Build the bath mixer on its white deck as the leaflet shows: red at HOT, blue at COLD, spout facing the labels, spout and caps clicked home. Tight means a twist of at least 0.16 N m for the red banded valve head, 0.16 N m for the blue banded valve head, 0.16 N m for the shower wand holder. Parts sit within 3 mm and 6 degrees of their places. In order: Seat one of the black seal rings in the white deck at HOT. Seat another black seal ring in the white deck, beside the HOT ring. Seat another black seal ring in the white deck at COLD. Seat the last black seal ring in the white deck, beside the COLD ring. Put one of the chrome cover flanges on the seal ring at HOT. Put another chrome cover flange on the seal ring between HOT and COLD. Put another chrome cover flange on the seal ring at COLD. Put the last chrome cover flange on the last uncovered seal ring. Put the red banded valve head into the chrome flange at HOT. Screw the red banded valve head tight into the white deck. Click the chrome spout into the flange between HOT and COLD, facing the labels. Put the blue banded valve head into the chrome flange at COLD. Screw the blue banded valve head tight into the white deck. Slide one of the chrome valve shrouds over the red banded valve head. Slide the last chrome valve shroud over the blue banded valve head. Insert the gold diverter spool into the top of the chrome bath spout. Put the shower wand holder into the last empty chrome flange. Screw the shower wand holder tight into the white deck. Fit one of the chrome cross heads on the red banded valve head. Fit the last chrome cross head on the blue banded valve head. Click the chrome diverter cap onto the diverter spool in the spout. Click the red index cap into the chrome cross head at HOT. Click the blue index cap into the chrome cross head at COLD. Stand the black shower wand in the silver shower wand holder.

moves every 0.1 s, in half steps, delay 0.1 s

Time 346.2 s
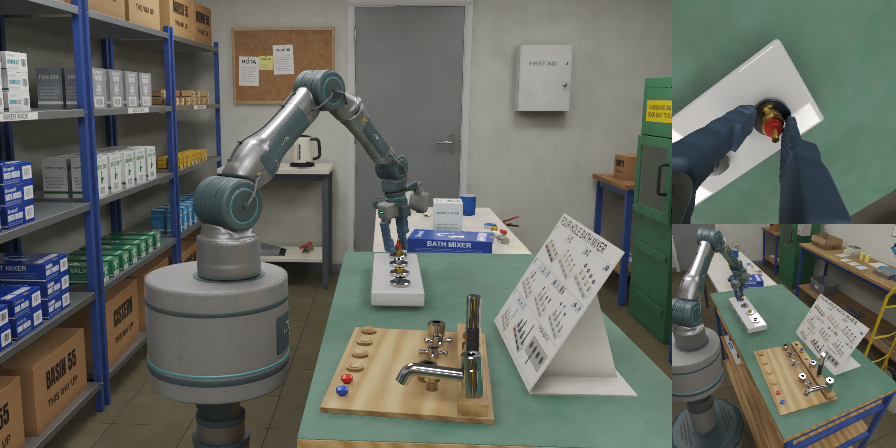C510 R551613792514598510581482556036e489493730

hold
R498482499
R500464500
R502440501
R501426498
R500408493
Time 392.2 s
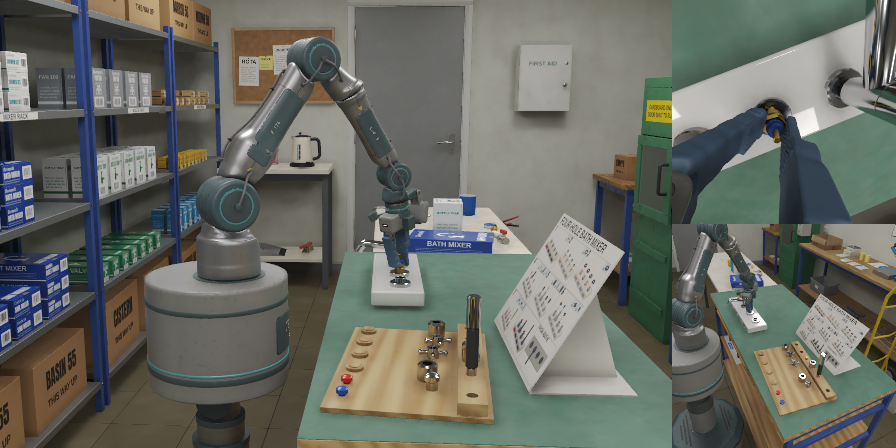C510 R547612738513598511576483563023e486475701

R500496490501594498500
R499496490502594501500
R498496489502598501500
R496496489502602500500
R494496490500590500500
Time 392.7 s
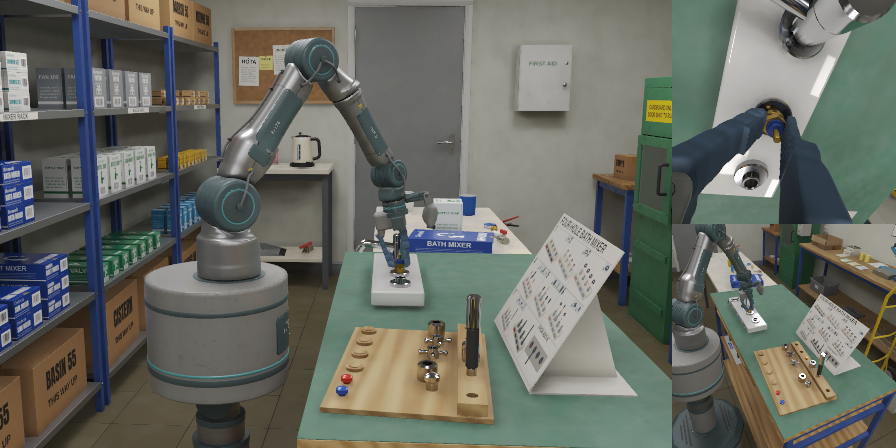C510 R547612735517598496597482481023e485476705

R495496493500570500500
R494496496500544500500
hold
hold
R498496501502500499516
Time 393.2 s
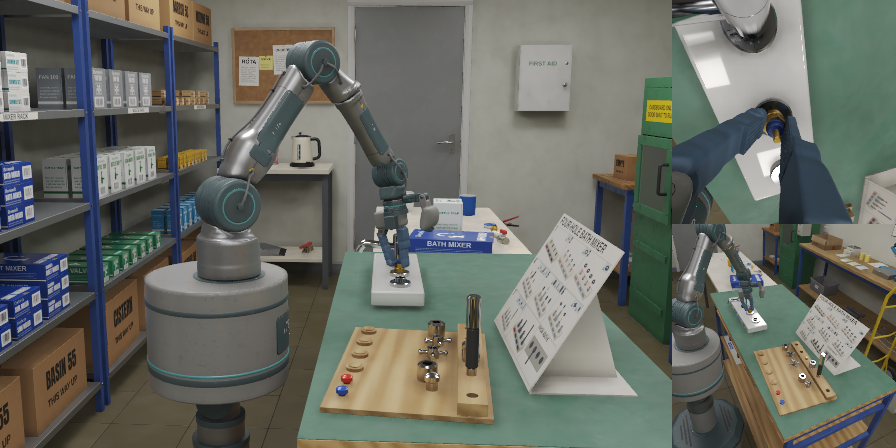C510 R547612734515598490584482449023e486477706

hold
hold
R497496499500498500500
hold
R501496497500496500500
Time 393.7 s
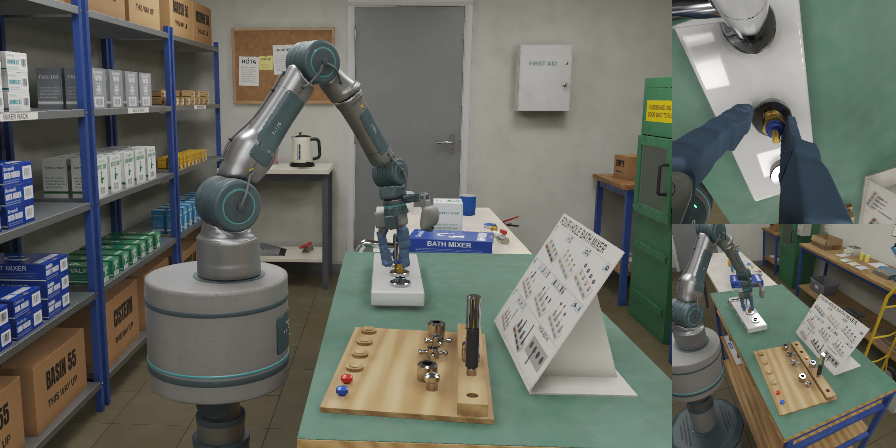C510 R547612734515598490584482449039e485477706

R506496494500492500500
R508496498500466500500
R506496506500432500500
R502496513500408500500
R500496515500400500500
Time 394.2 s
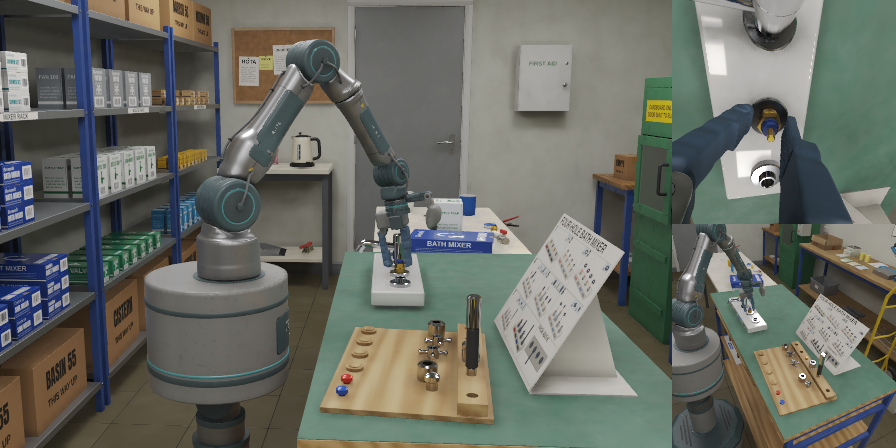C510 R549612735517598497598483488039e485476704

R498498514500400498500
R495498514500402498500
R491496512500404500500
R489496510500404500500
R486496510502404501500
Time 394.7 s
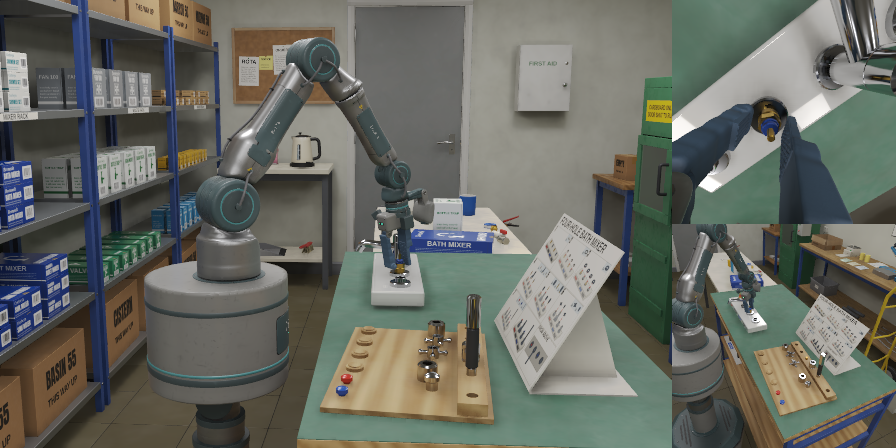C510 R547612739513598512571483569039e486476702

R485498507501398501500
R482498506500392500500
R481498502500390500500
R479498499500390500500
R480498495500390500500
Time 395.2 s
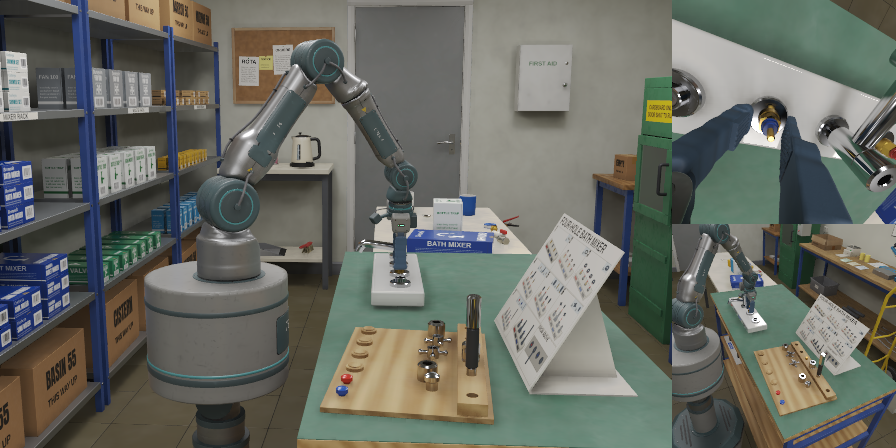C510 R543612740498598517484483597039e489477701

R481498491500388500500
R483498487499388502500
R484498485499390502500
R486498483500390500500
R490496482500390500500
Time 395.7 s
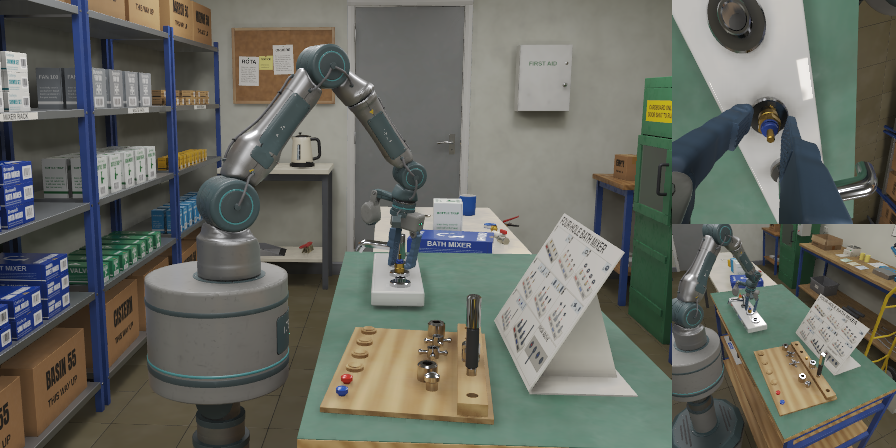C510 R539612737484598507409482538039e492480702

R496498480500390500500
R500498480498394500500
R500498484498412500500
R502498490498436500500
R506498496500464500500
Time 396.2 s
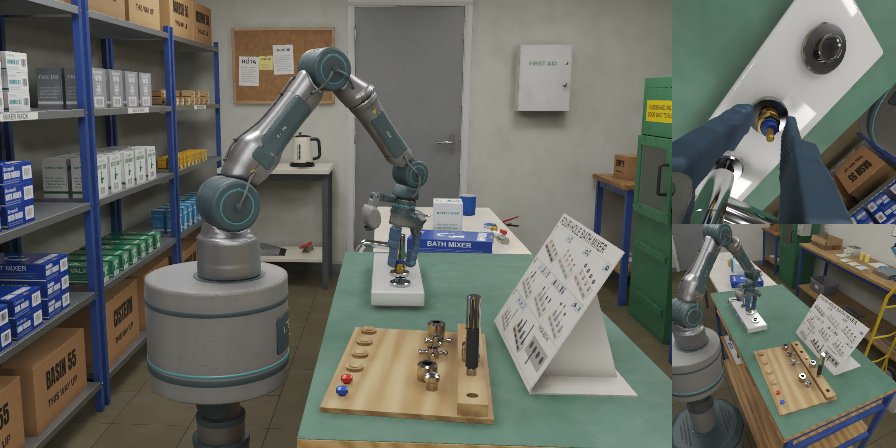C510 R539612734483598492411482458039e492481705

R509500500501486498461
R506500501
hold
R498496499500502500500
hold
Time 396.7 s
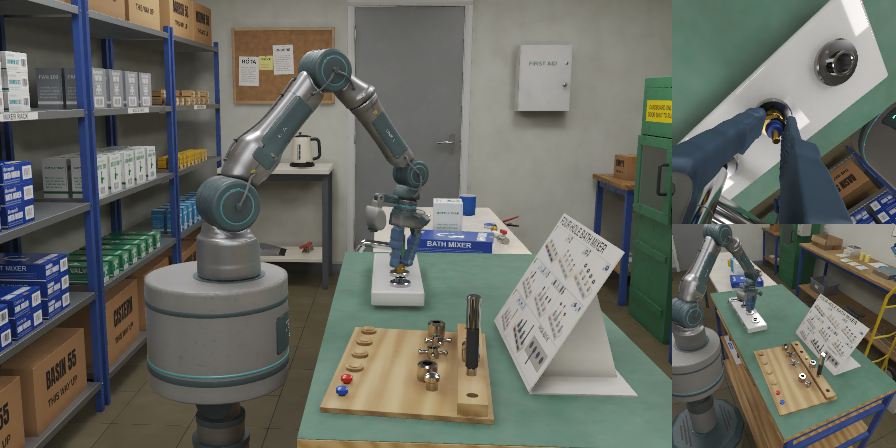C510 R541612734484598491414482452024e493482706

hold
R498496499500504500500
R497496501500528500500
R495496504501558498500
R497496507501584498500
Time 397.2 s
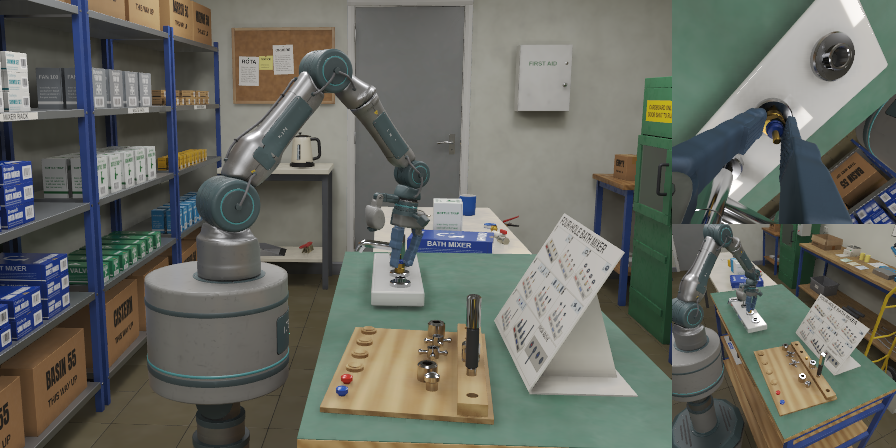C510 R541612735483598495406482471023e493482705

R497496510500600500500
R501496510500606500500
R503496510502608500500
R504496507502608499500
R507496505500606500500
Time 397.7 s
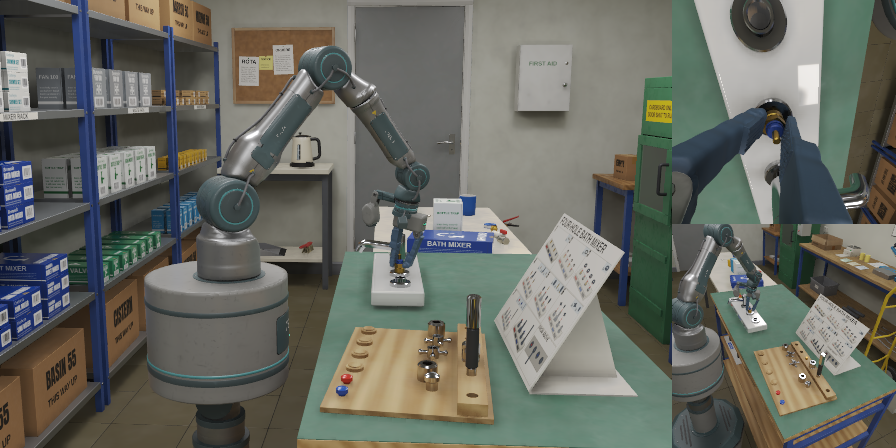C510 R541613738486598511422482560023e493480702

R508496504500606500500
R509496502500608500500
R512496500500608500500
R511496498500606500500
R511496495500606500500
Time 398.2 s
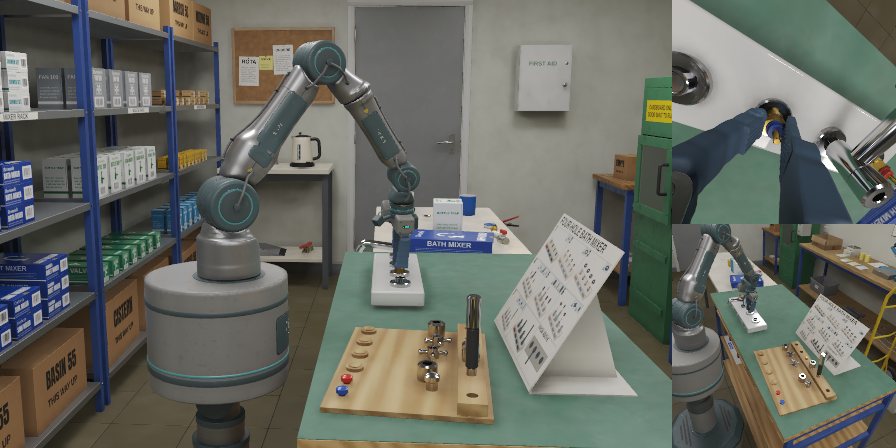C510 R544613739501598518506482598023e489477700

R510496493502602500500
R506496492502582499500
R504496494500562500500
R503496493500552500500
R502496493502554499500
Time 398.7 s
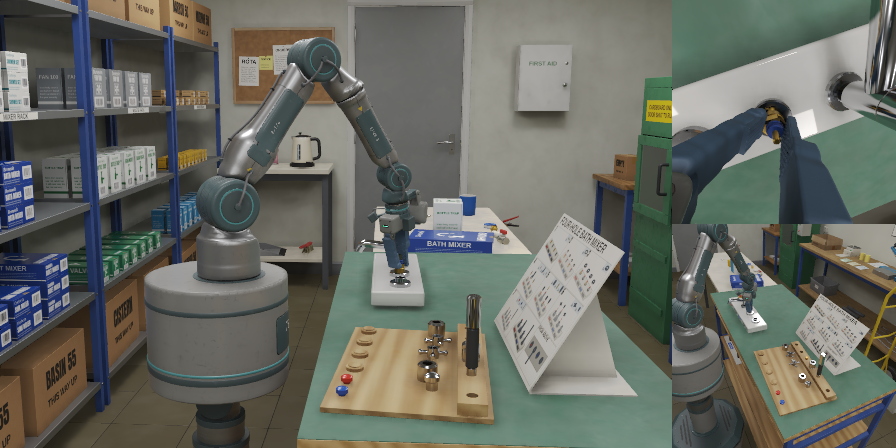C510 R546613738512598513568482571023e486476701

R503496492500558500500
R502496491500560500500
R501496491500556500500
R499496493500548500500
R498496495502534501500
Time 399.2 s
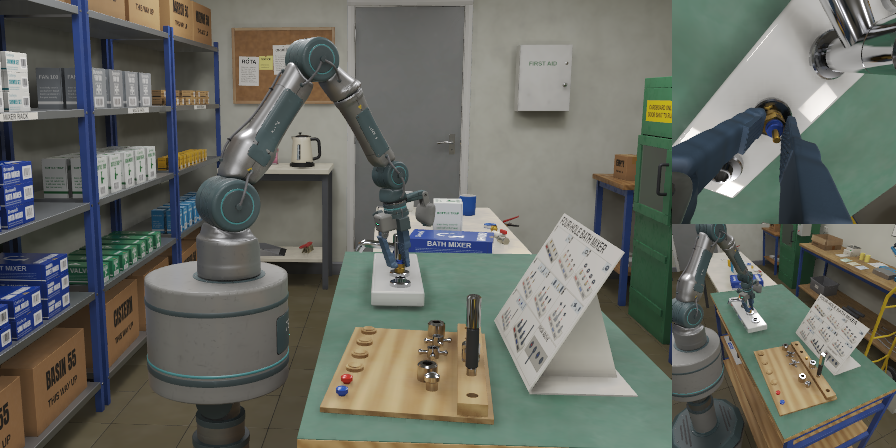C510 R547613736517598505593482532025e485475703

hold
hold
R496498499500504500510
hold
hold
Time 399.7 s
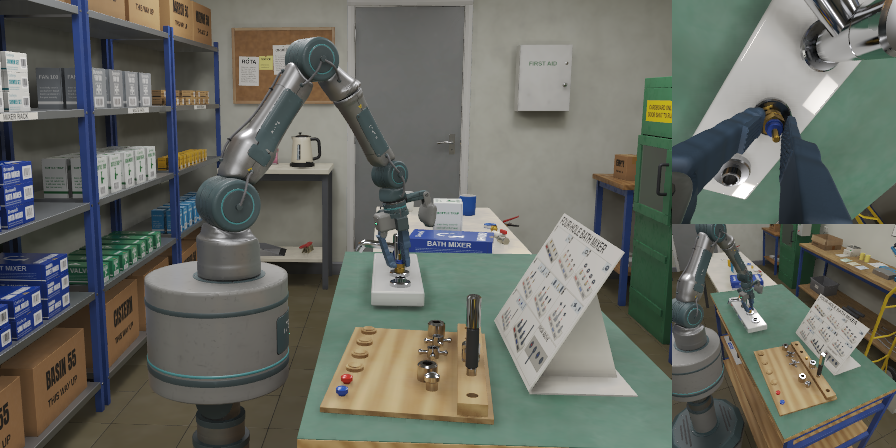C510 R547613736517598505595482527027e485475703

hold
R494498498
hold
hold
R496484499
R500466500
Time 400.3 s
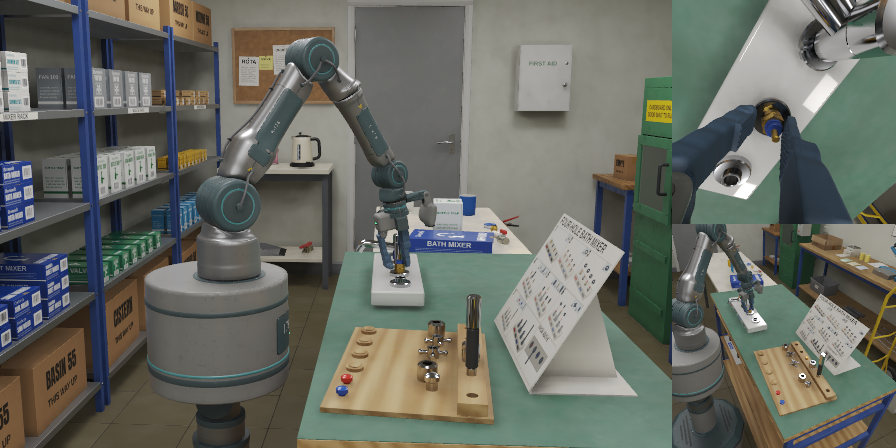C510 R548612736517598505595482525035e485475702

R500444500
R502436492500500500512
R502440459499500502500
R505454425499502504500
R508472401498504506500
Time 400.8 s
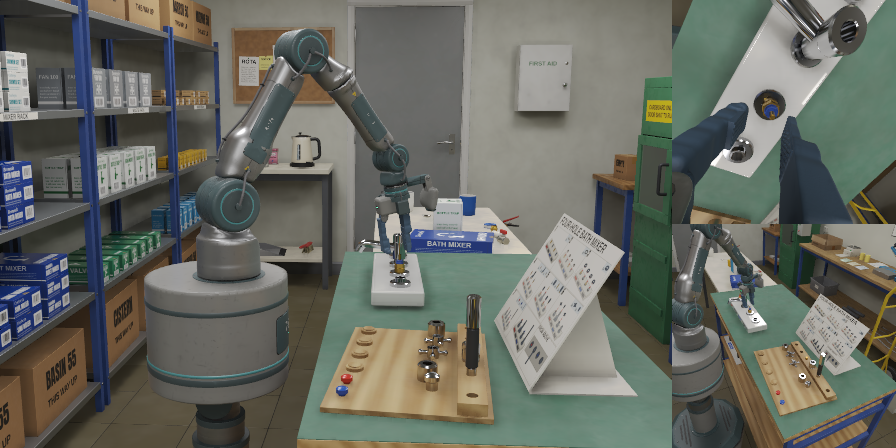C510 R548599731516599504595483525047e477469695

R508488390499504506500
R508496386497504505500
R507498386497506505500
R508498387497506505500
R507498385497504505500
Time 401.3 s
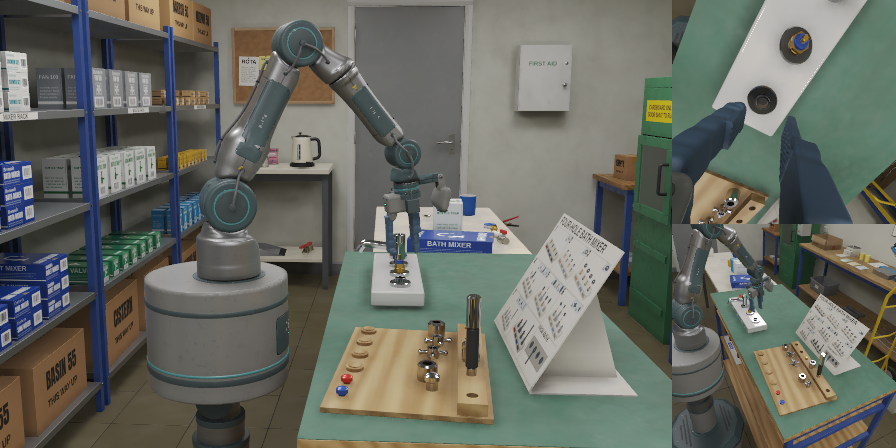C510 R551597703511599503597488521047e477467683

R508498385497504505500
R507498385497504505500
R508500387497506505500
R507500387497506506500
R508500388497504506500
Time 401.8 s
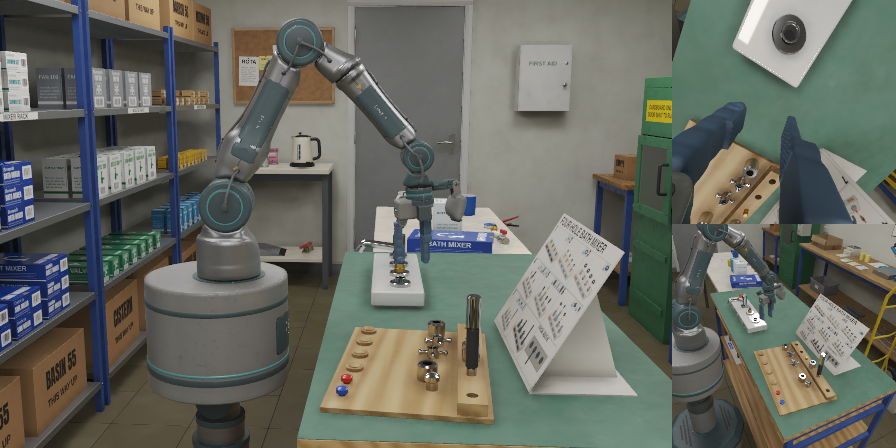C510 R553597674506600502598494517047e480468672

R507502386497504506500
R508508388497504506500
R509516390495504505500
R507530398
R507540410497502504500
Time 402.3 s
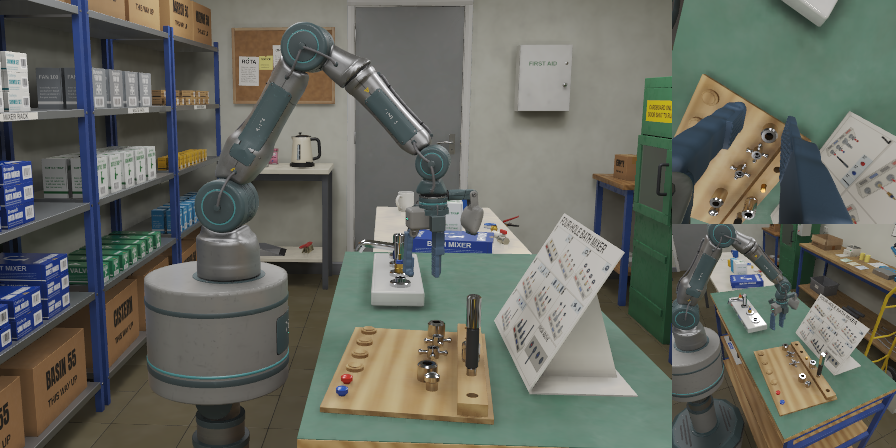C510 R556599645501600501599499514047e487473660

R505536434
R503528460
R500514484
hold
hold
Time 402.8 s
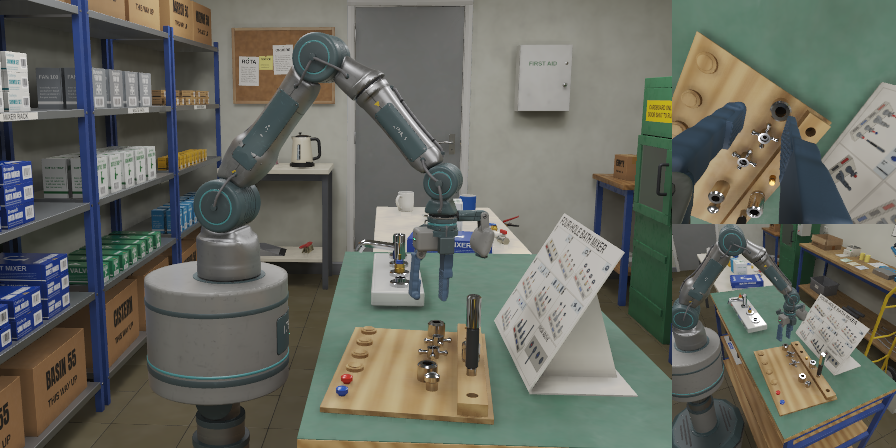C510 R557607633499600501599501513047e492477654

hold
hold
hold
R499498504
hold
hold
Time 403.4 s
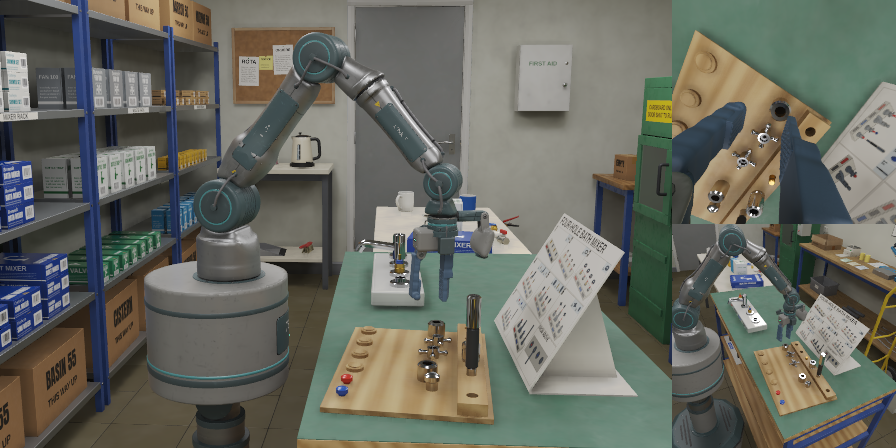C510 R557607633500600500599500513047e492477655

hold
R506516503
R512534504
R516550504
R514552504
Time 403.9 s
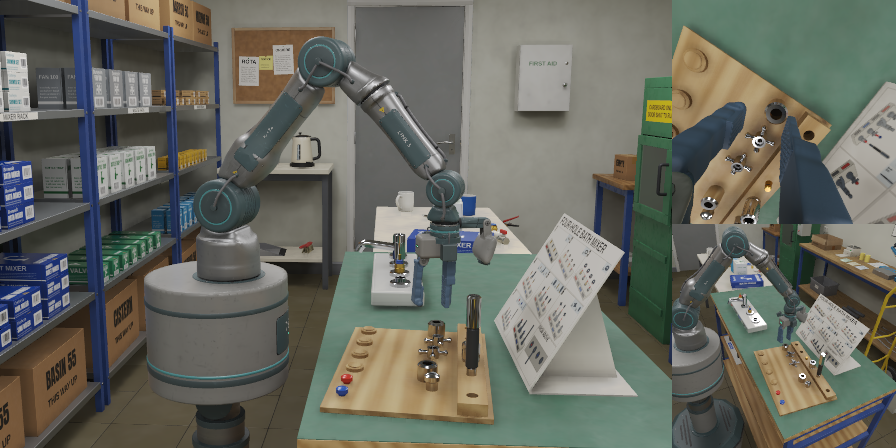C510 R559613633499600500599501513047e497481654

R508546503498500498500
R502536502
R498528502
R496522501
R494512501
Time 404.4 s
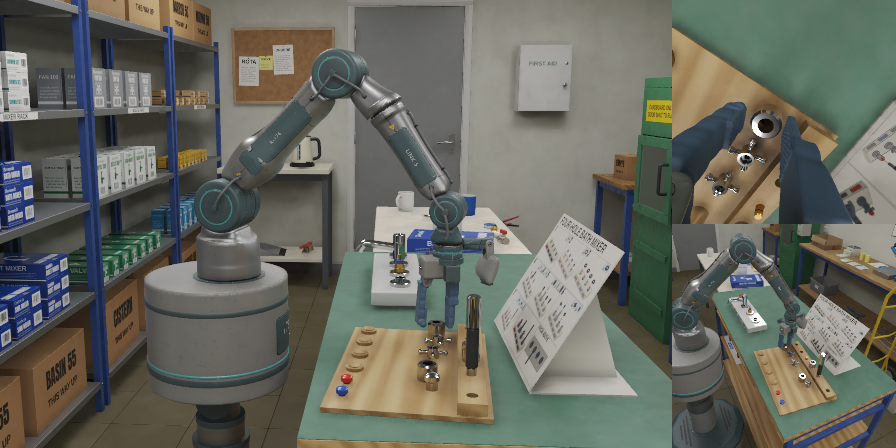C510 R561623634500600500599500513047e503486652

R492504499
hold
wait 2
R500496502500500500460
R498496502500500500460
R498498502500500500460
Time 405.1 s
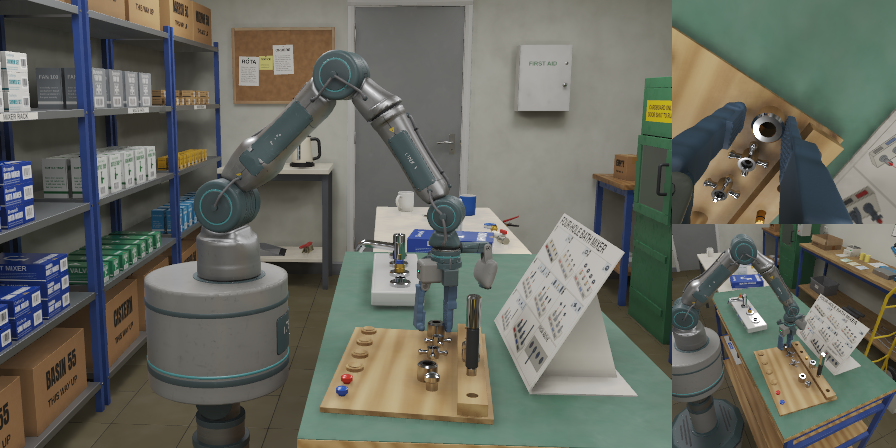C510 R560624633500600500599500513047e503486652

R498498502500500500460
R500498502500500500490
R500498502500500500490
R498498502500500500490
hold
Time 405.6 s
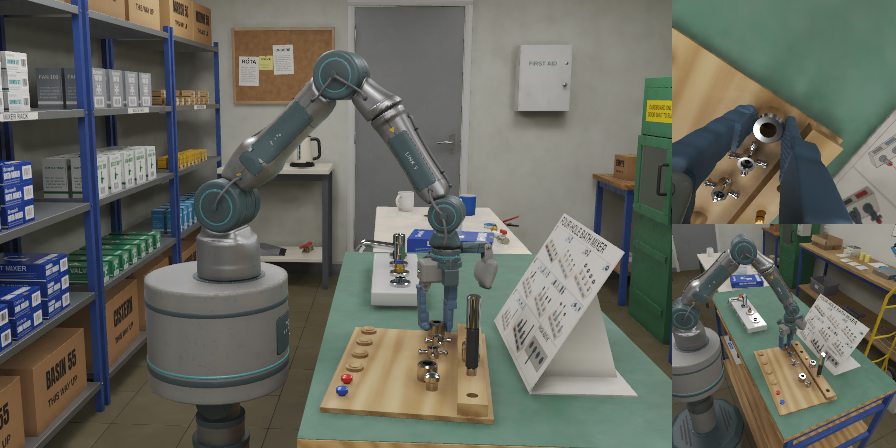C510 R560624634500600500599500513036e503486652

hold
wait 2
R498472502
R498444502
R500412502
R499394504
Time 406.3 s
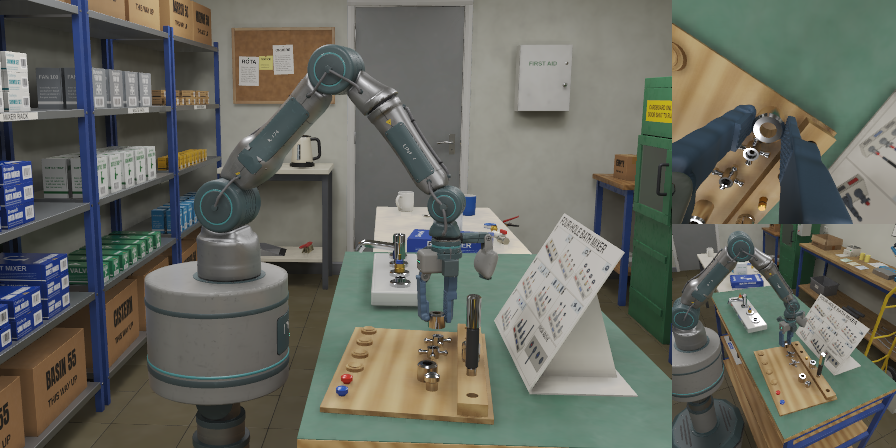C510 R560614634500600500599500513036e497481654

R498386512
R497390526
R497408554
R496428580
R495456602
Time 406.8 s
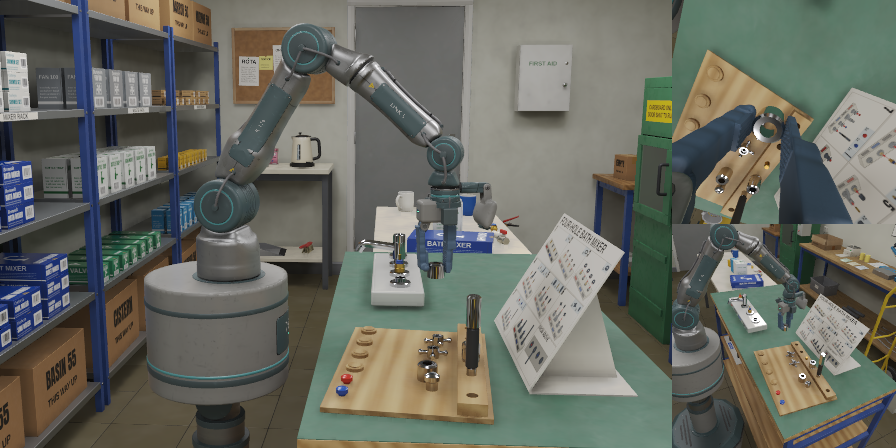C510 R559589644500600499599500513036e484470662

R494478610
R493492614
R493496616
R491498616
R491500616
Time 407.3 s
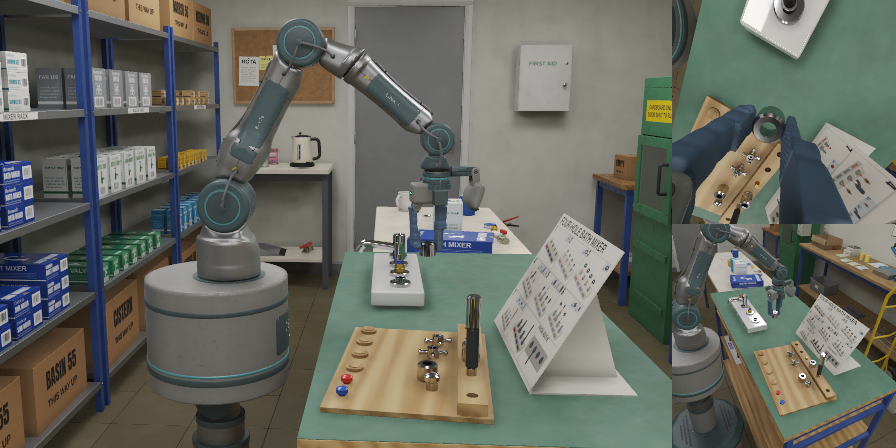C510 R558586673500600499599500513036e480468674

R493500616
R493498614
R493498614
R493500614
R491500616
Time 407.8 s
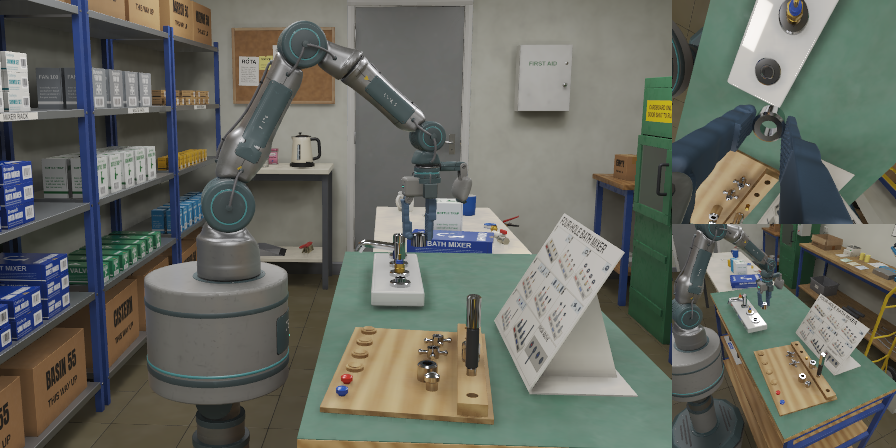C510 R556586703500600498599500513036e480469685

R491500614
R491498614
R493498614
R493500614
R493500612
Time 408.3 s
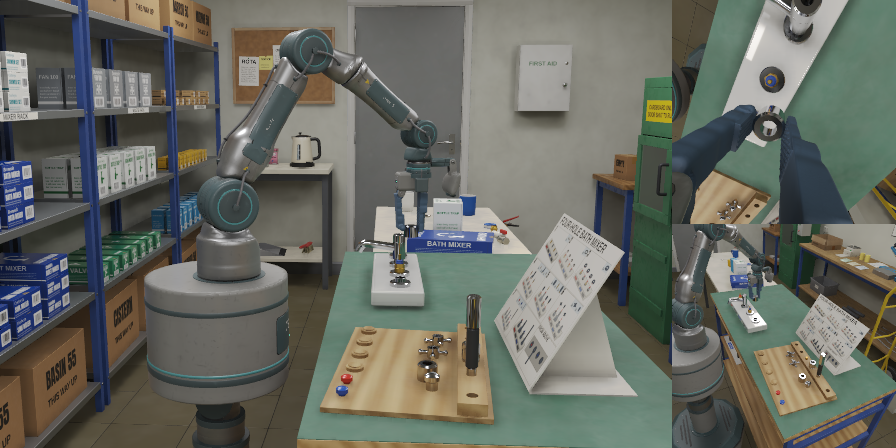C510 R554587733500600498599500513036e483472697

R491500612
R491498612
R491500612
R493502612
R493510612
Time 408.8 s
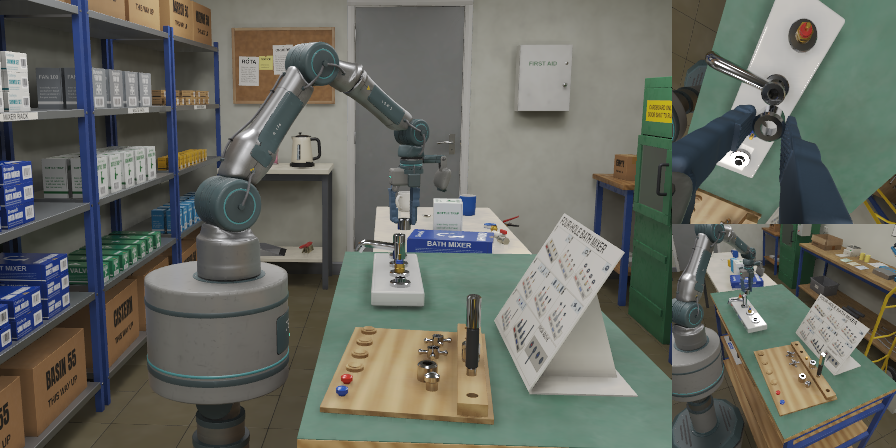C510 R553587763500600498599500513036e486480712

R492514610
R492522604
R492526594504500499500
R495524570
R496516544
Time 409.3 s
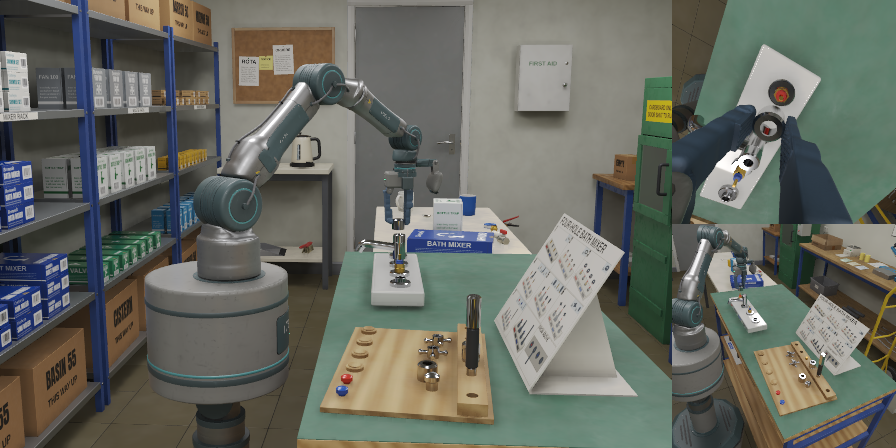C510 R551593788500600499599500513036e490491727

R498506518502500500500
R497502504
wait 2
R498496498
hold
R497494494
hold
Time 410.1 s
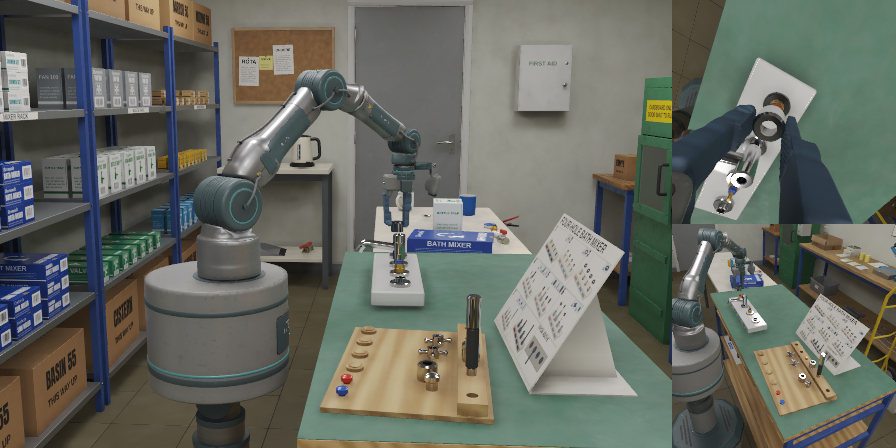C510 R551595791500600500599500513036e490493728

hold
hold
R502518498
R506536501
R506542501
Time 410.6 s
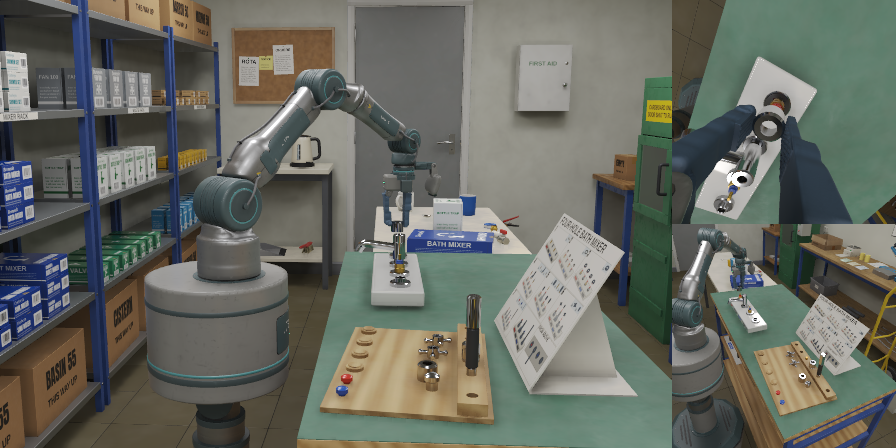C510 R552597790500600500599500513036e491495729

R502536500
R498530498
R496530497
R496522497
R498518498
